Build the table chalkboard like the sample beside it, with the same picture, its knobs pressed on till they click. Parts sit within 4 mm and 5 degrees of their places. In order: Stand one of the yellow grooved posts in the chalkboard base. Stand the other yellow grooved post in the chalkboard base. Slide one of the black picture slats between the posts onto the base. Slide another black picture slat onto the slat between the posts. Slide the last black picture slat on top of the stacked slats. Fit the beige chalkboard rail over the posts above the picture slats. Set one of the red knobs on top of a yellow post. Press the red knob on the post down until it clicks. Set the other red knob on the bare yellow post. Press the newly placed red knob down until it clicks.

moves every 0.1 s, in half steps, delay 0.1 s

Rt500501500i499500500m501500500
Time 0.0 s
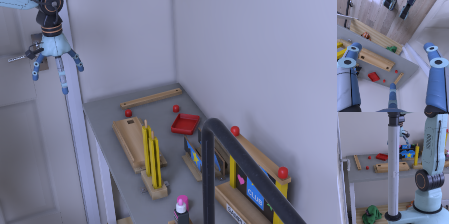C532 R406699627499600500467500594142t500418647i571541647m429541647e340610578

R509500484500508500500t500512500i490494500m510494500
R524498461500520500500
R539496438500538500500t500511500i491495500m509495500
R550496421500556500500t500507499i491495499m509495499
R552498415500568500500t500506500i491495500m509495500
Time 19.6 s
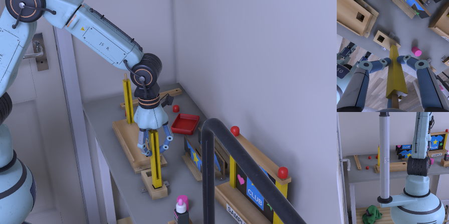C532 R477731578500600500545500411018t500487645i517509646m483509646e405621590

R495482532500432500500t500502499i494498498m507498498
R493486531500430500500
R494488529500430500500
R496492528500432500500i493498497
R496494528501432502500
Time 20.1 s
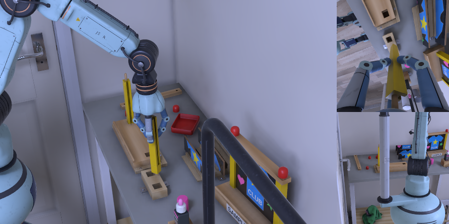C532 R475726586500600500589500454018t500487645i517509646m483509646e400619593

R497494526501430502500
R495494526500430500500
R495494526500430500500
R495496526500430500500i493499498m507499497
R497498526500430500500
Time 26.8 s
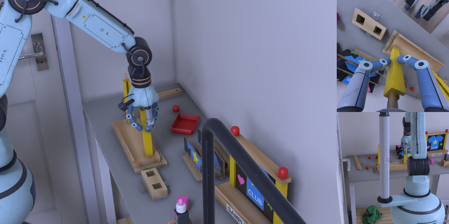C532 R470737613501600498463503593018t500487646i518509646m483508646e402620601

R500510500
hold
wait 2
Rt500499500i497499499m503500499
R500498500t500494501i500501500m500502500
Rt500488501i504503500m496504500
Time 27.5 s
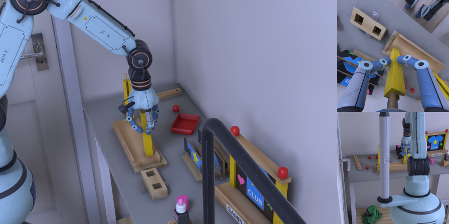C532 R470739613501600498463503593019t500487646i517509646m482509646e403621601

Rt500487501i506504500m494505500
Ri506504500
Ri504503500
Ri501501500
hold
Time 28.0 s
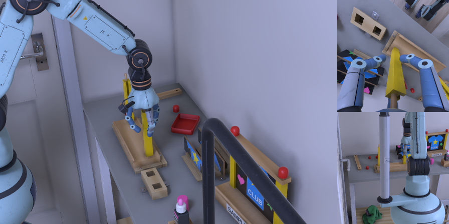C532 R470738613501600498463503593037t500473647i523513647m477513646e403621601

R500498500t500501500
R500480500m501500500
R500458500
R500434500
R500414500
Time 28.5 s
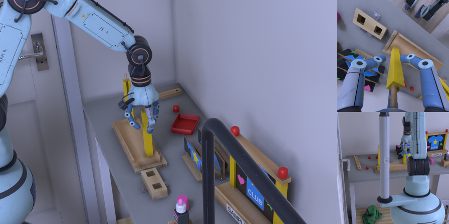C532 R470732613502600498463503593037t500474647i523513646m477514646e398619600

R500402500
R504402499500502500500
R537434502502518501500
R576474505503536503500
R603504505505554504500
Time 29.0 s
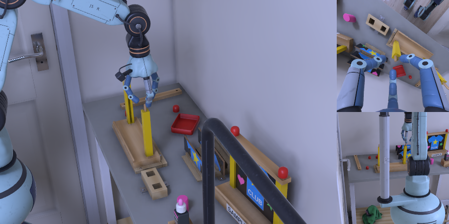C532 R472711613502600498468502595037t500474647i523513646m477514646e392616599

R605520503508564502500
R599528504509572498500
R594532505509576496500
R592536506509576496500
R592540506507576496500
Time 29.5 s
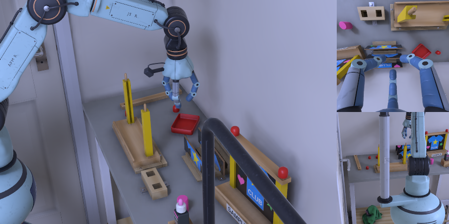C532 R499715615501600504527496596037t500474647i523513646m477514646e416629601

R590544505508576494500
R588550505506576493500
R584562504506572493500t500499500
R576570505504562493500
R551566502502546492500
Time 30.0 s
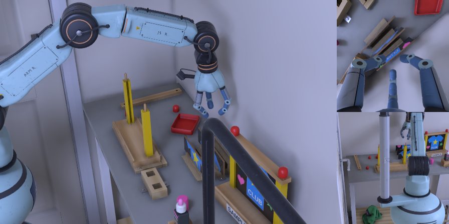C532 R525730617508599506585490551037t500474647i523513646m477514646e437652602

R529556502502530494500
R512534501501516496500
hold
hold
hold
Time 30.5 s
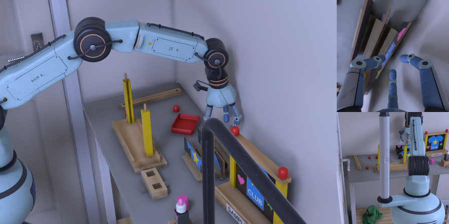C532 R531740617512599505593487533037t500473647i523513646m477514646e439657602

R499516502t500505500i496498500m503498500
R499532504
R499544504t500505500i496498500m503498500
R499546502t500505500i496498500m503498500
R500534500501500498500t500505500i496498500m503498500
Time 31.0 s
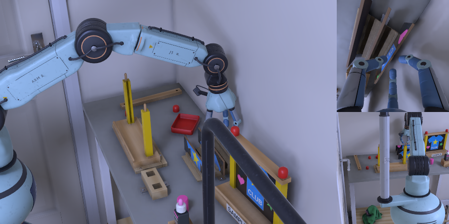C532 R531747618512599505593487533029t500478647i520511646m480512646e441660603

R500520500t500505500i496498500m503498500
Rt500505500i496497500m503498500
Rt500505500i496497500m503498500
Rt500505500i496497500m504498500
Rt500505500i496498500m504498500
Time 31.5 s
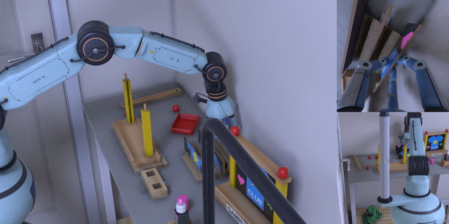C532 R531751618513599505593486533018t500485647i515508647m484509646e441660603

Rt500505500i495498500m504498500
Rt500500499i495497500m504498501
Rt500499499i495496499m504497500
Ri495495499m505496500
Ri495496499m505496499
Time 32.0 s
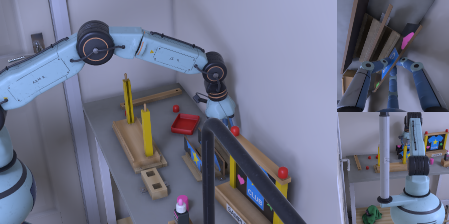C532 R531751618513599505593486533009t500486647i509506647m489507647e441660603

Ri495496500m505497500
Ri496497499m505496499
Rt500507497i493495495m507495495
Rt500516492i482488485m518489486
Rt500525485i472483474m527484475
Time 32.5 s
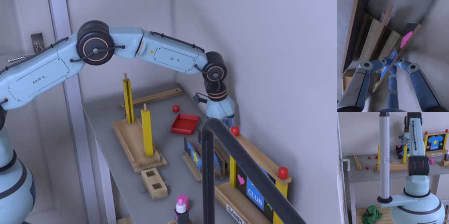C532 R531751618513599505593486533004t500485647i506504648m493504648e441660603

Rt500526484i471483473m529483474
Rm528484475
R502500501
hold
R500496500i472483474
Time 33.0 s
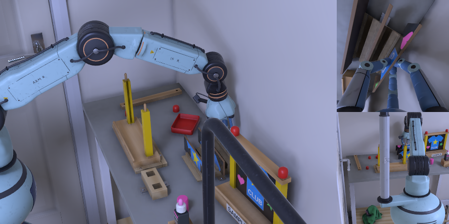C532 R531751618513599505593486533000t500487646i504503646m495504645e441660603

R500480500
R498460501
R483438508499500502500
R463428514
R442422521499500504500
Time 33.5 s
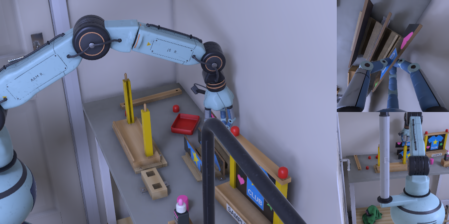C532 R528741619513599505593487533000t500487646i504503646m495503645e439656603

R426426526498500506500
R416430530498500508500
R413436533498500508500
R411440535498500508500
R409444534497500510500
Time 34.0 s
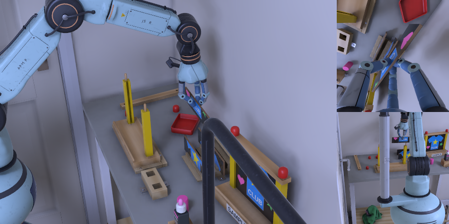C532 R507722626508600503594491534000t500488646i504503646m495503645e423636605

R405444533497500510500
R405448535497500510500
R405452535498500508500
R405454535498500508500
R402458536498500508500
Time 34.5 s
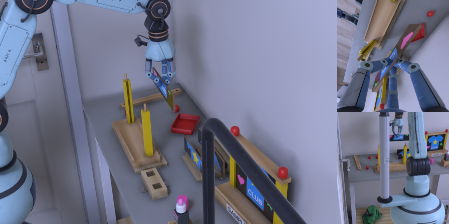C532 R479706636502600500594498534000t500488646i504503646m495503645e400620605

R405468535498500508500
R423488528
R446506520
R474508511
R493502504501500502500
